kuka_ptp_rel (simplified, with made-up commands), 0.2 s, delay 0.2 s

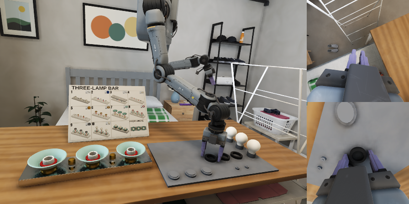R joints 9 0 30 67 17 -74 60, 408 -438 28, 0 0 -100, -97 26 0, 63. L joints -14 10 1 124 -5 -82 4, 438 301 271, 48 13 -87, -4 -98 -17, 14. Torso joints 779. Base. Camera 292 -1194 446, -22 94 -26, 97 24 8

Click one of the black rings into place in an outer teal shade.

R: PTP_REL {A1 -0.14, A2 -0.02, A3 -0.13, A4 0.47, A5 0.13, A6 -0.35, A7 -0.03}
R: GRIP(44.2)
